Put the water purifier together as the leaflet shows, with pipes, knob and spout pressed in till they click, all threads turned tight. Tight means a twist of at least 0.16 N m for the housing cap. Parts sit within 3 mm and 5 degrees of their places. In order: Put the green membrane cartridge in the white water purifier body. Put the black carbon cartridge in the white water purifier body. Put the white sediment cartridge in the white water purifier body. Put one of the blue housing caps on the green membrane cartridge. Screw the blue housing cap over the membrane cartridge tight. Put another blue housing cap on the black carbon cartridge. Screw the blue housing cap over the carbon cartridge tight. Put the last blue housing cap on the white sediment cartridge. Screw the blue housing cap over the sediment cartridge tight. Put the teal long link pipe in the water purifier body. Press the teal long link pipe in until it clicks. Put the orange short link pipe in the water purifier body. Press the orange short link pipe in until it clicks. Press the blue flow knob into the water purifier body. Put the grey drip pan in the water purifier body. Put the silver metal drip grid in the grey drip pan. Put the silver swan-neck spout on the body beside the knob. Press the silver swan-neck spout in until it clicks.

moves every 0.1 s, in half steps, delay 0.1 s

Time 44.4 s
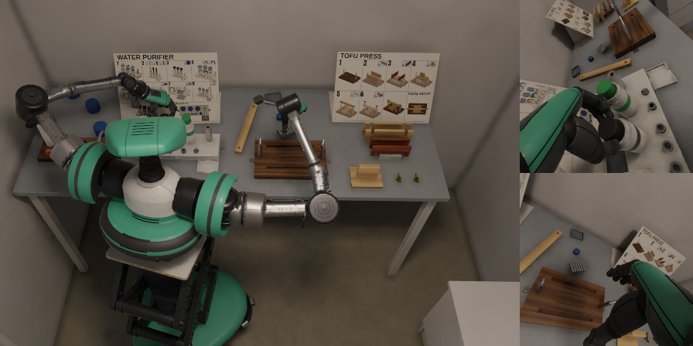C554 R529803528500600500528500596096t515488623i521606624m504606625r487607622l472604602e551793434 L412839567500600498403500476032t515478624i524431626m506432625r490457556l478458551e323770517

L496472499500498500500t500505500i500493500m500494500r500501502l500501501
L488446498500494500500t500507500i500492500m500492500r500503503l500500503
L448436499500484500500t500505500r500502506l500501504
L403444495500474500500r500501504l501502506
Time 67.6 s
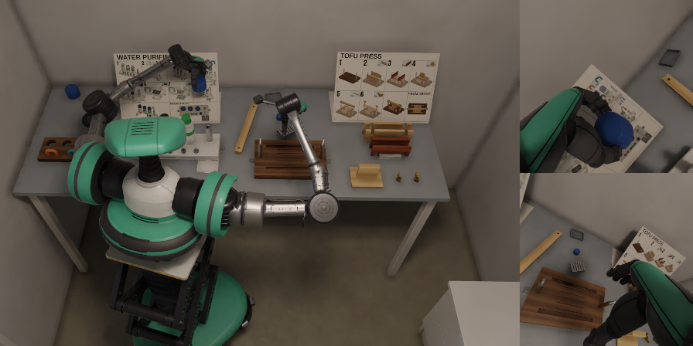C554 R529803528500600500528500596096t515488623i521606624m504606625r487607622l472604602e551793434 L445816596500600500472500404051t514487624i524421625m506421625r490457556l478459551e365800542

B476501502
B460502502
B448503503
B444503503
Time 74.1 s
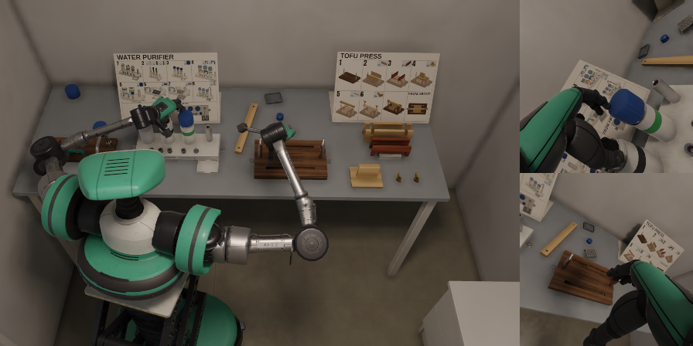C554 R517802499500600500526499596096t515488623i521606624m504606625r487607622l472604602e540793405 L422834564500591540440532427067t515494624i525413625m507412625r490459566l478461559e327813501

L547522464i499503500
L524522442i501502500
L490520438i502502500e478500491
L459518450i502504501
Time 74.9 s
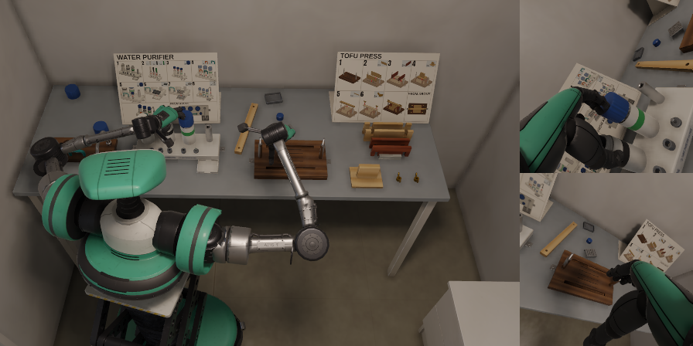C554 R518802499500600500526500596096t515488623i521606624m504606625r487607622l472604602e540793405 L421835554500591541440532427069t515494624i525409625m507412626r490460566l478461559e324814499

L517518566i499510500
L545518550
L560520516
L560520483i499504501e552504522
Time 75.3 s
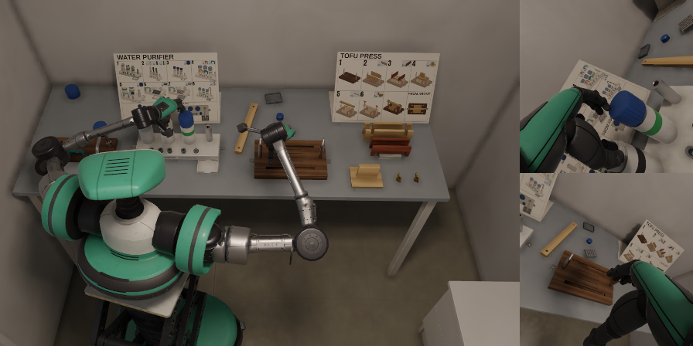C554 R517802499500600500526499596096t515488623i521606624m504606625r487607622l472604602e540793406 L422834565500591540440532426066t515494624i524415625m507412626r490460566l478461559e328814502

L539522454i500501501
L511520438i501501501
L476520442i503501500
L450516459
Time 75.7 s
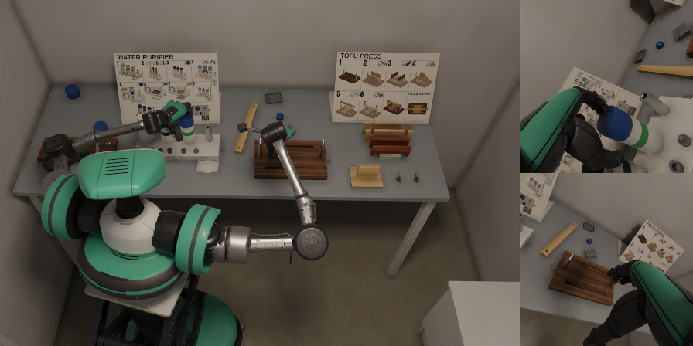C554 R517803499500600500526500597096t515488623i521606624m504606625r487607622l472604602e540793406 L430835558499591541441532426068t515494624i521412626m507412626r490460566l478461559e333815504

L435514495
L437514529i500510500
L461514559i499510500
L493516571i499509501e515494511
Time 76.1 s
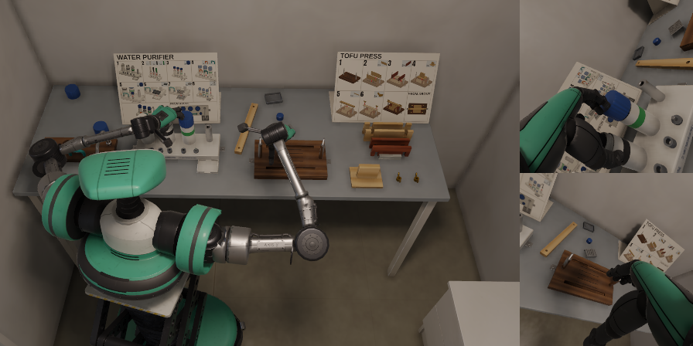C554 R518802499500600501526499596096t515488623i521606624m504606625r487607622l472604602e540793405 L420835555500591541440532427069t515494624i526409625m507412626r490460566l478461559e323815499

L530516559i499509501e544498526
L551518537
L551518499
L536520471i500503500
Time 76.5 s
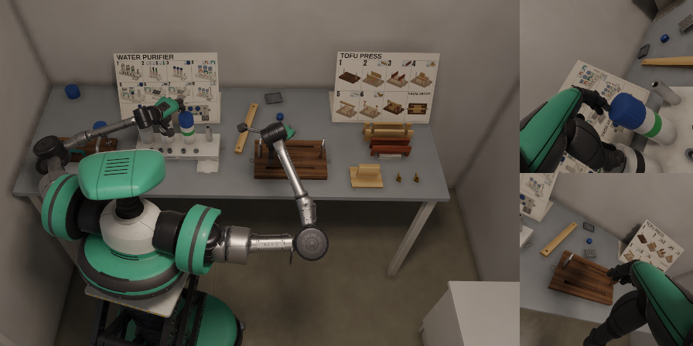C554 R517802499500600500526499596096t515488623i521606624m504606625r487607622l472604602e540793405 L424835565499592540440532426066t515494624i524416625m507412626r490460566l478461559e329814502

L520520470i500502500
L508516481
L502514494i502506501
Li502507501
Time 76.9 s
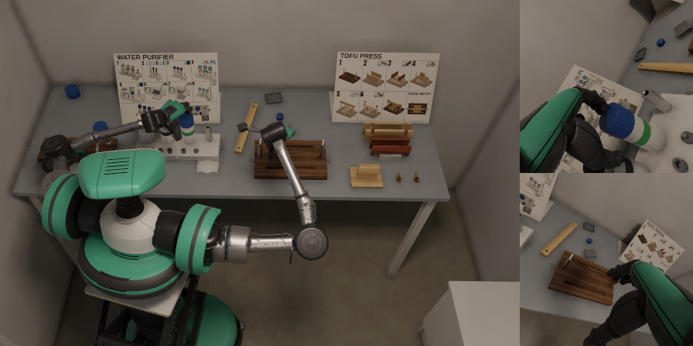C554 R517803499500600500526500596096t515488623i521606624m504606625r487607622l472604602e540793406 L428836561499591540441532426068t515494624i522410625m507412626r490460566l478461559e333815503

hold
L502514486i503508500
L505514462
L490514451i503509500
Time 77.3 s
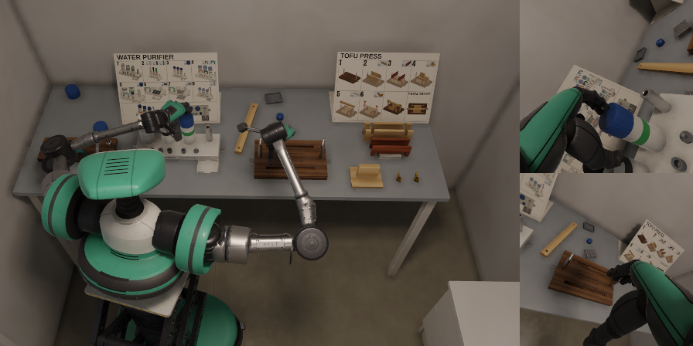C554 R517802499500600500526500596096t515488623i521606624m504606625r487607622l472604602e540793405 L428836560499591540441532426069t515494624i522410625m507412626r490460566l478461559e333815503

L460514460
L447504488i502511501
L459486517i500513501e471478491
L495478544
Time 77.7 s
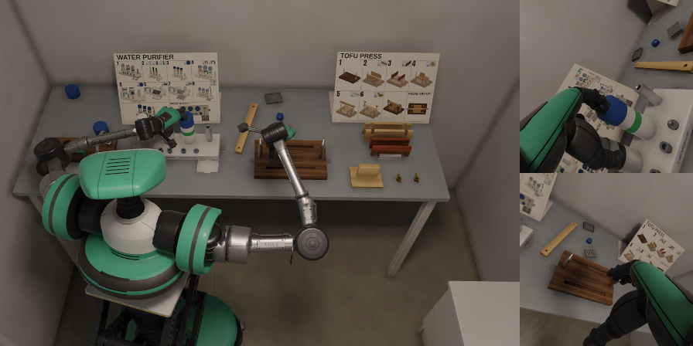C554 R518803499500600500526500596096t515488623i521606624m504606625r487607622l472604602e540793405 L423836553499592540441532426069t515494624i526408625m507412626r490460566l478461559e326815500

L536484566i498506500
L557496566487498500500i498495499
L549508551471490498500i499492499
L530512530454484494500
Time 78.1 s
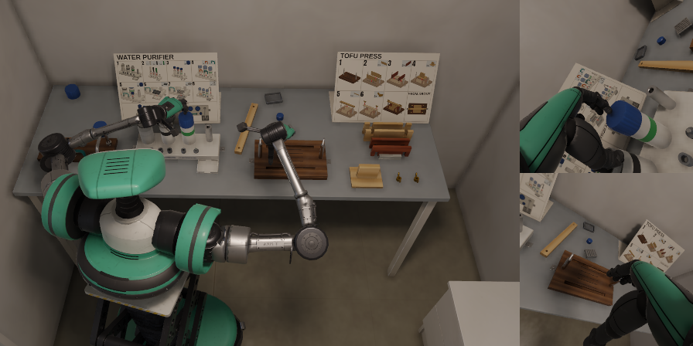C554 R517803499500600500526500596096t515488623i521606624m504606625r487607622l472604602e540793405 L427833564498593536441528424064t515494624i524419626m507412626r490460566l478461559e334813504

L520518517444480491500i500496500
L512516508452482492500
L507510504474490496500
hold
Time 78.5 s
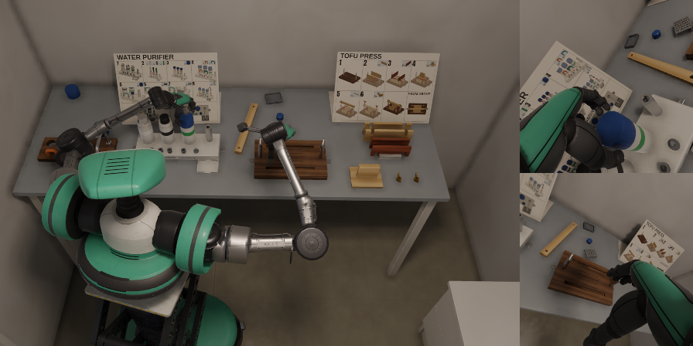C554 R517803499500600500526500596096t515488623i521606624m504606625r487607622l472604602e540793405 L432837567499600504452503413068t515494624i524412625m507412626r490460566l478461559e347812508

hold
hold
Lt500496500i500503500m500503499
Lt500494500i500506500m500505499
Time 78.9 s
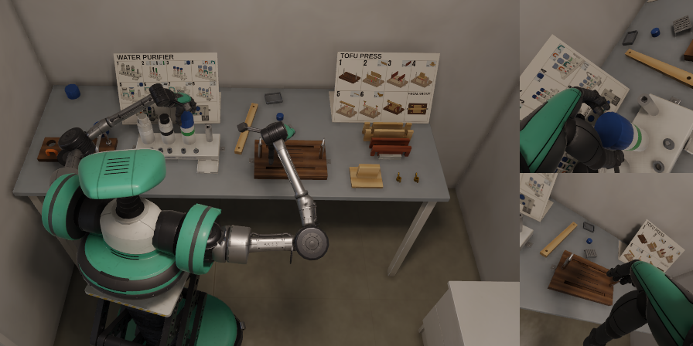C554 R517803499500600500526500596096t515488623i521606624m504606625r487607622l472604602e540793405 L432837567500600500453500412068t515494624i524412625m507412626r490460566l478461559e348812509

Lm500505500
Lt500495500i500505500m500505500
Lt500501500i500505500m500505500
Lt500501500i500505500m500505500
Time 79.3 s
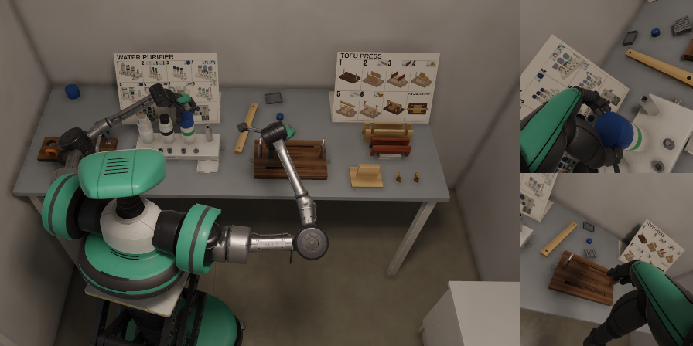C554 R517803499500600500526500596096t515488623i521606624m504606625r487607622l472604602e540793405 L432837567499600500453500412057t515490624i524418625m507417625r490460566l478461559e348812509

Li500505500m500505500
Lt500499500i499500500m499500500
Lt501492500i499503500m500502500r500500499
Lt501485499i499506499m500505499r500500497l501500497
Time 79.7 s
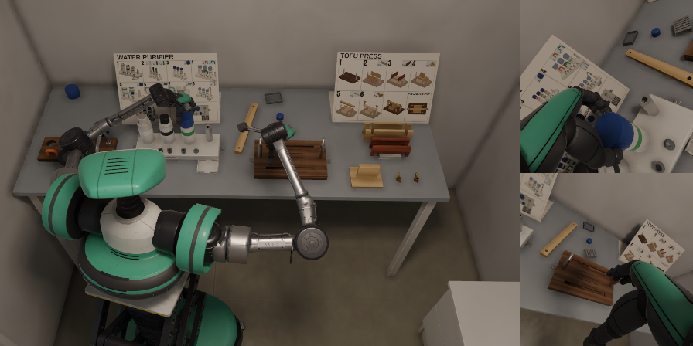C554 R517803499500600500526500596096t515488623i521606624m504606625r487607622l472604602e540793405 L432837567500600500453500412055t515491624i524421625m506421625r490460566l478461559e348812509

L498500499500504500500t501481498i500509499m500508498
L498500499500526500500t501483498r500500497
L500500500500550500500t501482498i499510499m500510498r500500497l501500498
L500498500499564498500t500482498i499511499r500500497l501500498e486498498
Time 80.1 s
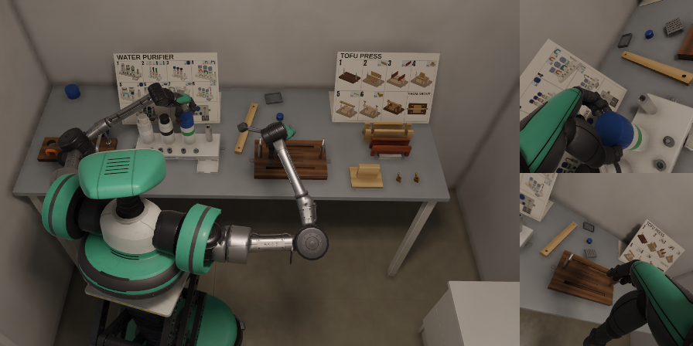C554 R517803499500600500526500596096t515488623i521606624m504606625r487607622l472604602e540793405 L432837567499600500443500418051t516488624i524421625m506422625r490460563l479461556e347812508

L501498498499568498500m500509498r500500497l500500498
L501498498501570498500t497482498r500500497l500500498
L501498496501568498500
L501498496501554498500t494482497r499499498l500499498
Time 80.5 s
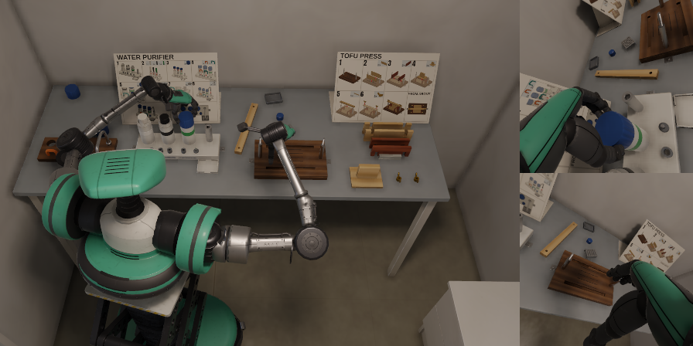C554 R517803499500600500526500596096t515488623i521606624m504606625r487607622l472604602e540793406 L432837568500600500413500451051t518488625i523421626m506423625r491460559l479461554e346812508

L502498494500538500500
L498498499500492500500t491483497r500499498
hold
Lt489482497r500499499l500499499
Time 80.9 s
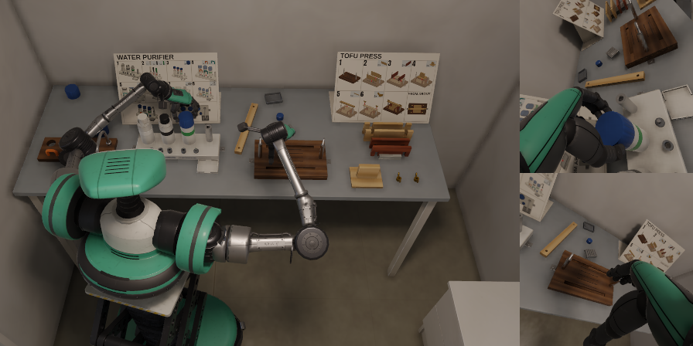C554 R517803499500600500526500596096t515488623i521606624m504606625r487607622l472604602e540793406 L432837568500600500408500461050t518488624i524422626m505423625r490460557l479460552e348812509

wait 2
Lt495488499i500507499m501506499
L498500501t498496500i500502500m500502500
Lt500501500i500499500m500499500
Lt500501500i499499500m500499500
Lt500502500i499498500m500498500
L498494499t499502500i500498500m500498500
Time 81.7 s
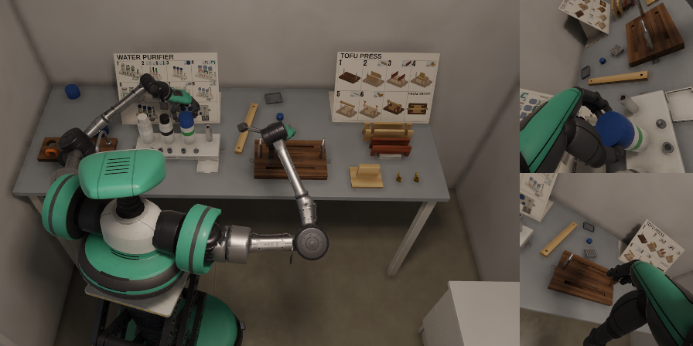C554 R517803499500600500526500596096t515488623i521606624m504606625r487607622l472604602e540793406 L432837568500600500409500460054t517489625i524420626m505421625r490459557l478459551e347812508

L498470499t499506500i500493500m500493500r500500502l500501501
L491442501500496500500t499505500i500491500m501492500r500501504l501502503
L456430507500488500500i499494500r500501503l500502506
L412438513500480500500t499501500r500501506
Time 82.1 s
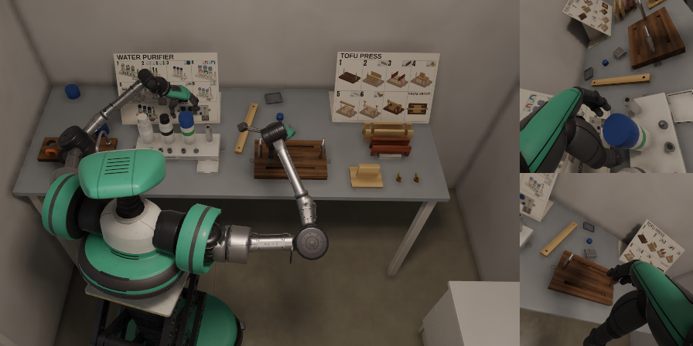C554 R517803499500600500526500596096t515488623i521606624m504606625r487607622l472604602e540793406 L431830568500600500409501458067t516494625i524412626m505414625r490460559l479460553e348810509

L378466521500476500500i500501500l500500502
L365494523500476500500r500500504l501500502e413496471
L361516524499478502500
L363522523499480502500r500500502
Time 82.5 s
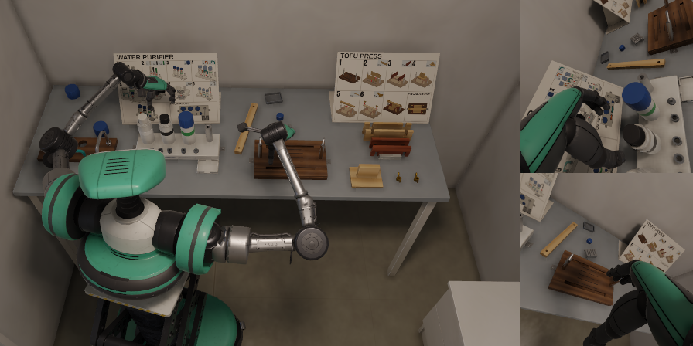C554 R517803499500600500526500596096t515488623i521606624m504606625r487607622l472604602e540793406 L407825572501600501417501444068t516495625i524411626m506412625r490460565l479461558e334808506

L366524522499482502500l500500501
L365524523500482500500l500500501
L365526523498482499500
L365526523500480500500e448492459
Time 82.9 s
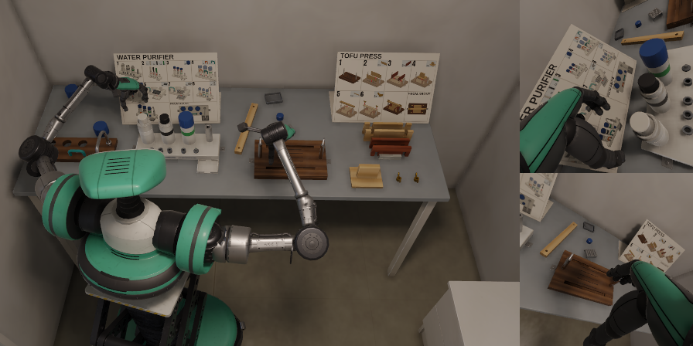C554 R517803499500600500526500596096t515488623i521606624m504606625r487607622l472604602e540793406 L380829577500600501425501434068t516495625i524412626m506412625r490460566l479461559e319809497

L368532522499480502500
L370538523499480502500
L378558521498478499500
L390574518500476500500
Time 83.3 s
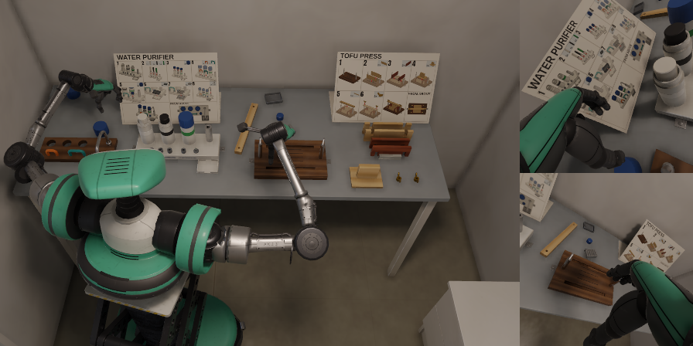C554 R517803499500600500526500596096t515488623i521606624m504606625r487607622l472604602e540793405 L353836582500600500435500424068t516495625i524412626m506412625r490460566l479461559e310808490

L416600514500476500500
L445610510501480502500
L474580504499488502500
L491532501
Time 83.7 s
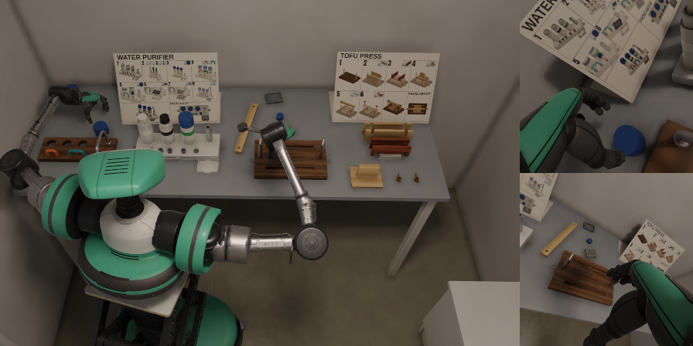C554 R517803499500600500526500596096t515488623i521606624m504606625r487607622l472604602e540793405 L338856585500600500447500415068t515495625i524412626m506412625r490460566l479461559e306811484

hold
hold
hold
L498522493502498499500
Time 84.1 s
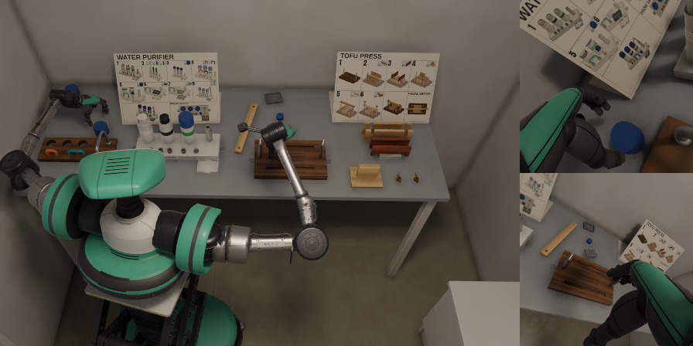C554 R517803499500600500526500596096t515488623i521606624m504606625r487607622l472604602e540793405 L337858585499600500448499415068t515495625i524412626m506412625r490460566l479461559e306812484

L497542489
L497552489e491502489
L499542496
L498536499
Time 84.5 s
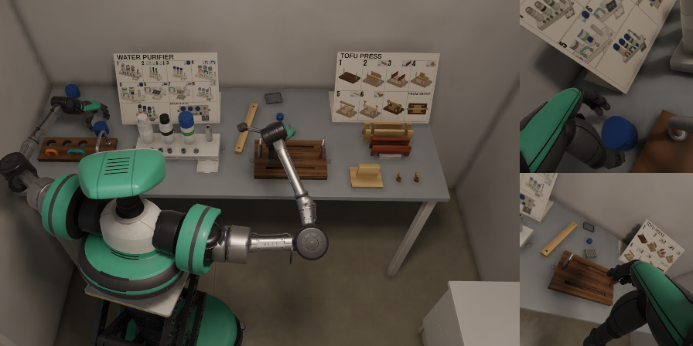C554 R517803499500600500526500596096t515488623i521606624m504606625r487607622l472604602e540793405 L337865583500600501448501414068t515495625i524412626m506412625r490460566l479461559e304813482

L500528500
L502516501
L501506498
hold
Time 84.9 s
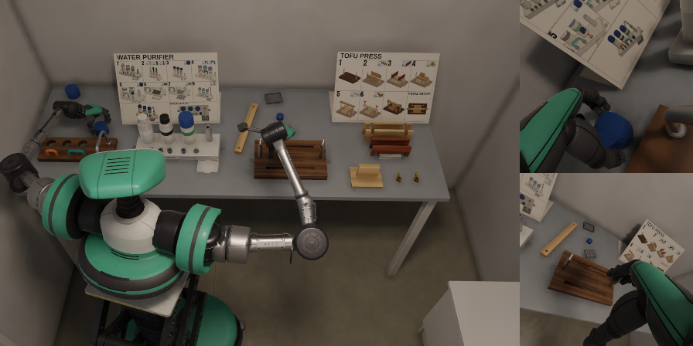C554 R517803499500600500526500596096t515488623i521606624m504606625r487607622l472604602e540793406 L337870583500600501448501414068t515495625i524412626m506412625r490460566l479461559e305814482

hold
hold
Lt500496500i500503500m500505500
hold
Lt499496500m500505500
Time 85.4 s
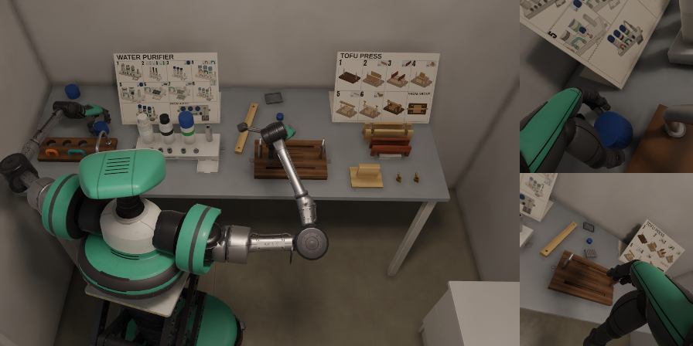C554 R517803499500600500526500596096t515488623i521606624m504606625r487607622l472604602e540793406 L337870583500600501448501414065t516493625i524413626m506414625r490460566l479461559e305814482

Lt499496500i500503500m500505500
Lt500496500i500503500m500505500
Lt500496500i500503500m500505500
Lt500501500i500504500m501500500
